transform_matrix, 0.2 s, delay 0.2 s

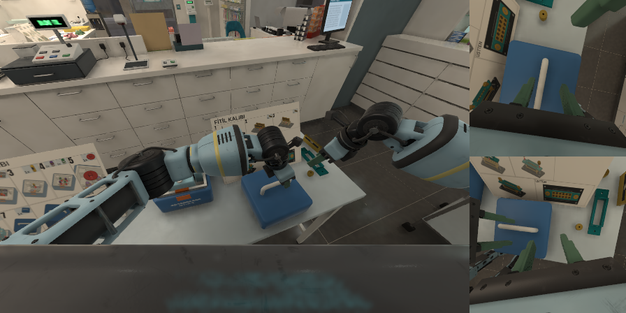R 454 -282 220, 28 24 -93, 65 -76 0, 50. L 418 -170 156, 13 -36 -92, -94 -34 0, 50. Base. Head 0 47. Camera 92 0 621, 68 0 -73, 0 -100 0
right matrix: 0.703 0.654 0.278 0.454 0.608 -0.756 0.242 -0.282 0.369 -0.002 -0.930 0.220; gripper: 0.050
left matrix: 0.317 -0.939 0.135 0.418 -0.867 -0.344 -0.359 -0.170 0.384 -0.003 -0.923 0.156; gripper: 0.050
base: 0.000 0.000 0.000
head: 0.000 0.820

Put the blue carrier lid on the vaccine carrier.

right matrix: 0.703 0.654 0.278 0.454 0.608 -0.756 0.242 -0.282 0.369 -0.002 -0.930 0.219
left matrix: 0.340 -0.929 0.144 0.428 -0.859 -0.369 -0.356 -0.166 0.384 -0.003 -0.923 0.133
